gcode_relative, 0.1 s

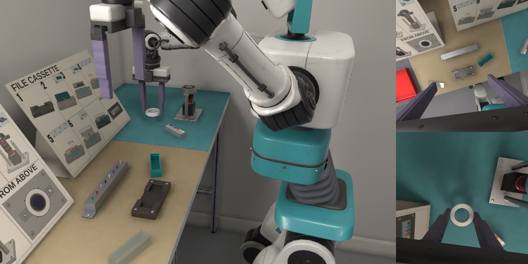R 564 -162 914, 0 0 -100, -99 -16 0, 57. L 399 267 1169, 0 0 -100, 0 -100 0, 128. Base. Camera 0 879 1404, 31 -84 -44, -94 -35 2

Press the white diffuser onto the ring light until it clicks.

T1 G91 G1 X-5.9 Y-6.8 Z18.5 A0.0 B0.0 C0.0 S46.9
